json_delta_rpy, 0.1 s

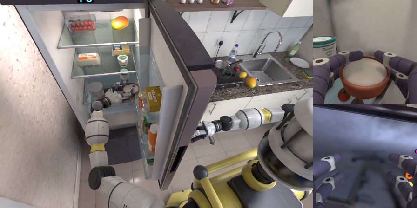R 470 63 36, 4 99 -10, -18 10 98, 129, tips 29 -78 235, 29 77 235, -29 78 235, -29 -78 235. L 1016 296 58, 52 -85 -11, -85 -52 0, 28, tips 29 37 229, 29 -17 223, -29 -75 234, -29 75 234. Camera 35 468 1023, 59 -26 -76, -33 -94 6

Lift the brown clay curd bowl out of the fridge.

{"left": {"grip": 0.49, "middle": {"middle_x": 0.0, "middle_y": 2.3, "middle_z": -0.1}, "ring": {"ring_x": 0.0, "ring_y": -2.2, "ring_z": -0.1}}}
